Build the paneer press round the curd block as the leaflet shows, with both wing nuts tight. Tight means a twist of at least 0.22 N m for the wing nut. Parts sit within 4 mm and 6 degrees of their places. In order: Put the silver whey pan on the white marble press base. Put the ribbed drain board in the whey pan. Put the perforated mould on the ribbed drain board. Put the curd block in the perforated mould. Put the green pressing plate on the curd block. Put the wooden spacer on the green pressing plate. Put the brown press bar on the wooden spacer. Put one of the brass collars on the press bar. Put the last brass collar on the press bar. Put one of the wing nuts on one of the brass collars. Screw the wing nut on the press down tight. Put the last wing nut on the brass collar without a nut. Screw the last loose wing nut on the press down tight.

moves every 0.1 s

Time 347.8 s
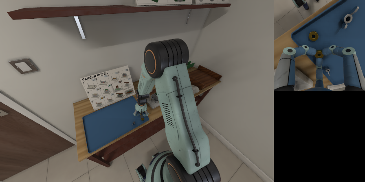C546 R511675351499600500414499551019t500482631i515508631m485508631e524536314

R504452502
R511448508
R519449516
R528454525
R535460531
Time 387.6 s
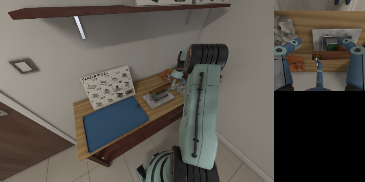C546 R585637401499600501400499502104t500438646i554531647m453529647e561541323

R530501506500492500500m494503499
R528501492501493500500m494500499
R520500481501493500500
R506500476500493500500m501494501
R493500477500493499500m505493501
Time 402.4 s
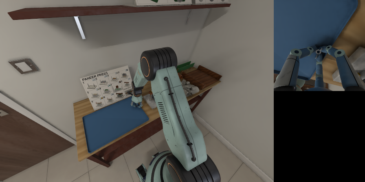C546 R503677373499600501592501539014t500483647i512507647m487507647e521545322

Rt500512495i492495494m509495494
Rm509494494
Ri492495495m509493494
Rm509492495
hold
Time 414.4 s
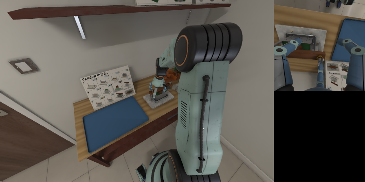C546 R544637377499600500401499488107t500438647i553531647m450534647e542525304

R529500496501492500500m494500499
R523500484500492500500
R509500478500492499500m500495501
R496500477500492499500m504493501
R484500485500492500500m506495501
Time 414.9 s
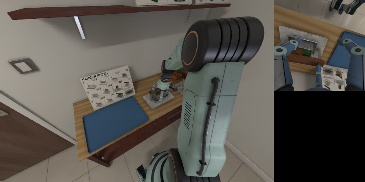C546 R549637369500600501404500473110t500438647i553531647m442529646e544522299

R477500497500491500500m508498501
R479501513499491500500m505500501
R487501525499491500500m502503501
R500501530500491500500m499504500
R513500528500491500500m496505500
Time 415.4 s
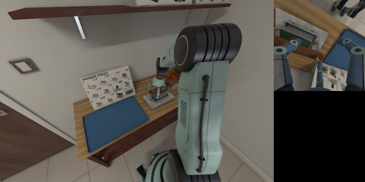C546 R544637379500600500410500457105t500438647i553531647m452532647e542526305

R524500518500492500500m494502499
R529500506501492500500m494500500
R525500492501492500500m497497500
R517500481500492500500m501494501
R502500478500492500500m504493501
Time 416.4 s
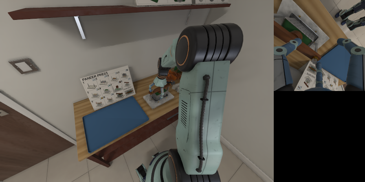C546 R545637380500600501428500430103t500438647i553531647m452528647e543526305

R506500530500491500500m496505499
R516501526501492500500m494502499
R511500521500492500500m494500500
R500500516500492500500
R486501508501492500500m499495501
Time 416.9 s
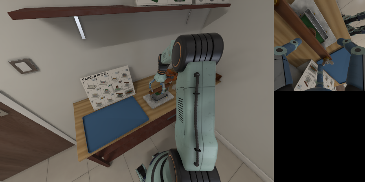C546 R548637391500600500441500419109t500438647i553531647m446534646e544532314

R476502500501492500500m500496501
R474502492500492500500
R477503487500491500500m501499500
R483503487500491500500
R489502488500492500500
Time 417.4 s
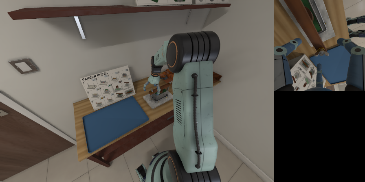C546 R536639386500600500455500411108t500438647i553531647m446531647e540531312

R495501493
hold
hold
hold
R500501500500499501500t500511500i490494500m510494500
hold
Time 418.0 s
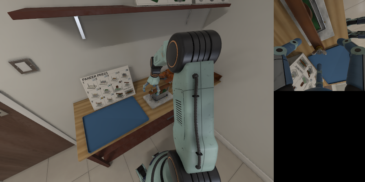C546 R535639385499600500458500409105t500440647i552530647m448530647e539530311

R501500500500499500500t500510500i490494500m510494500
Rt500505500i490494500m510494500
R500500500t500504500i490494500m510494500
Rt500504500i490494500m510494500
Rt500510500i490494500m510494500
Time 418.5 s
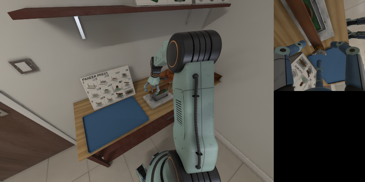C546 R535639385499600500458500409072t500452647i536521647m464521647e539530311

Rt500512500i490494500m511494500
Rt500512500i490494500m511494500
Rt500512500i489494500m511494500
Rt500513500i491495500m509495500
Rt500513500i495497500m505497500
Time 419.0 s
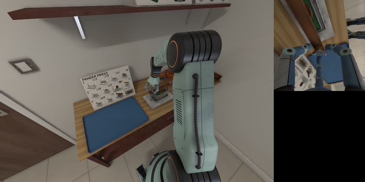C546 R535639385499600500458500409038t500470647i522513647m478513647e539530311

Rt500503499i496498499m504498499
Rt500509496i486492494m514492494
Rt500504499i495497498m505497498
Rt500511497i490494495m511494495
Rt500512496i487493493m512493493
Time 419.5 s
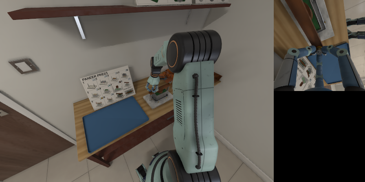C546 R535639385499600500458500409017t500481645i514507644m487508644e539530311

Rt500517491i479489486m521488486
R500500501500503500500t500518490i476488483m524486482
R500500501500518500500t500514492i480490486m521488485
R500499501500533500500t500515491i478489484m522485483
R500499501500539500500t500515491
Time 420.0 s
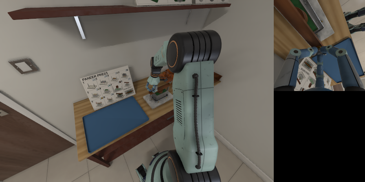C546 R535639385499600500436500423011t500486643i512504643m490509643e539530311

R500499501500541500500i477490484m520484483
R500499501500539500500
R500499500500536500500
R501499500500532500500i475494484m519482484
R501499500500529500500
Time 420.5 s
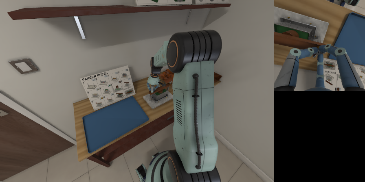C546 R535639385499600501402499481010t500487642i513500642m491510643e539530311

R500499501500527500500i474499485m518481483
R500499501500526500500
R500499501500526500500i473501485m518479483
R500499501499525500500
R500499501499525500500
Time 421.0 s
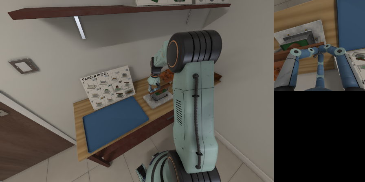C546 R535639385499600501405499530010t500488642i513499642m491510643e539530311

R500499501500524500500i473503485m517477483
R500499501500519500500t500513493i472505485m517476482
R500499501500513500500
R500499501500510500500t501512493i472508486m516474482
R500499501499509500500
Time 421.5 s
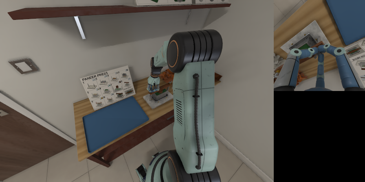C546 R535639385499600501417498556010t500488642i512497641m491511643e539530310

R500499502499509500500t501512493i471510486m515473482
R500499502499509500500
R500499502500509500500t501512493i471512486m515472481
R500500501500498500500
Rt501512493i471513486m514471481
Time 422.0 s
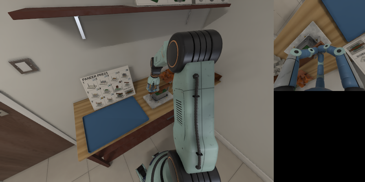C546 R535639385499600502424498564010t500488642i512497641m490510643e539530310

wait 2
Rt501512493m515470481
R500500500500500500500t501512493i472512487m515470480
Rt501512493
Rt501512493
Rt501512493
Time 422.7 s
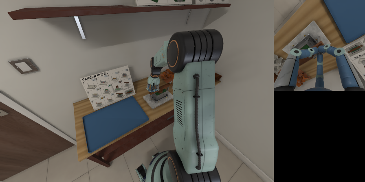C546 R535639384499600502422498562009t500488642i511498641m488509643e539529310

R500500500500500500500t501512493
Rt501512493
Rt501512493i473512487
Rt501512493
Rt501511493i476509488m518474480
R501500501498497500500t500505498i489501496m510488493
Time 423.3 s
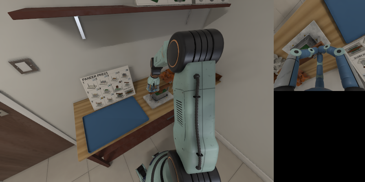C546 R535639384499600502420498560009t500488642i511498641m488509644e539529310

R501500501498490500500t500499500i501500500m500500501
R501500501499485500500t500498500i502501500m498501500
R501501501500483500500t500496500i503503500m496502500
R500501500500485500500t500485502i513512502m486506501
R500500500500489500500t500481503i517515503m484507502
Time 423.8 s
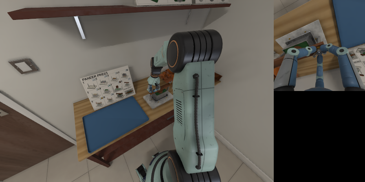C546 R535639385499600501407499537027t500478644i519504643m481513644e539530310

R500500500500494500500t500486503i514515504m488505502
Ri507509503
Ri501504502m498501501
hold
hold
R500488500t500497500i502502499m498501500
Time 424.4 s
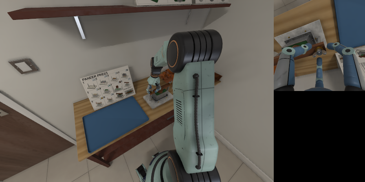C546 R535639384499600501406499534049t500467646i529516647m472517646e539530310

R502475499t500488500i510507500m489506500
R514468495502503499500t500488500
R529468489504507498500i508505500
R543479483506510497500
R553491479507512496500
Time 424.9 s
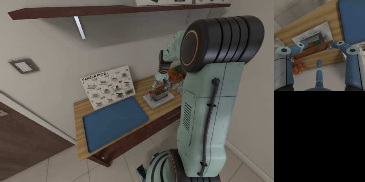C546 R550625379503600509410498544073t500455646i538522647m461522646e543522299

R556497479508513496500
R557497479508514497500
R557497478508514497500
R557498478509514497500
R557498479510513498500
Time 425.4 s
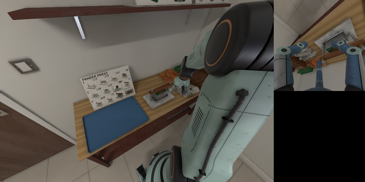C546 R582623368511597523425493565074t500455646i539523647m461522646e548516285

R557498479510513498500
R555498479509513498500
R550498482508512498500
R539498486507509499500
R528499489505507499500
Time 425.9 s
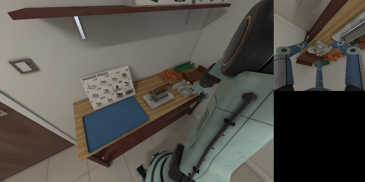C546 R608622358518592535439482577074t500455646i539523647m461522646e552515280

R515500494
hold
hold
hold
hold
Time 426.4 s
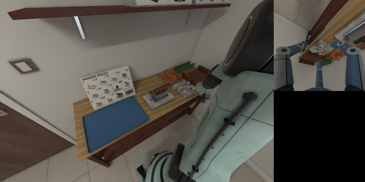C546 R610622357520591536441482578074t500455646i539523647m461522646e552515280

hold
hold
hold
hold
hold
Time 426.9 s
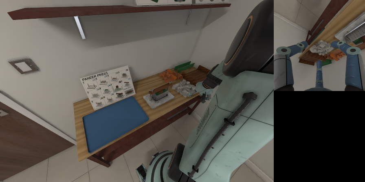C546 R610622357520591536440482578074t500455646i539523647m461522646e552515280

hold
hold
hold
hold
hold
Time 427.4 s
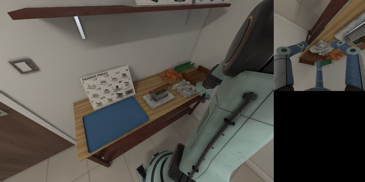C546 R610622357520591536440482578074t500455646i539523647m461522646e552515280

done
